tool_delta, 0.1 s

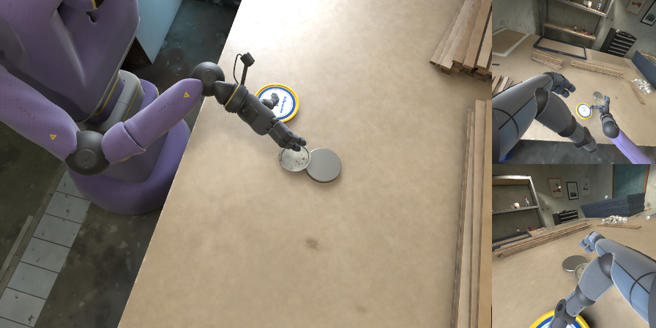R 96 709 398, 78 60 18, 33 -15 -93, 83, tips 17 -31 90, 26 113 92, 7 113 92. L -58 387 691, -14 63 -77, -97 -24 -2, 83, tips 17 11 104, 26 -92 107, 7 -92 107. Camera 776, 0 92 38, 100 0 0

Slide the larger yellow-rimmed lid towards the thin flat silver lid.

R508448502511502496500t500500500i500500500m500500500 L500500500
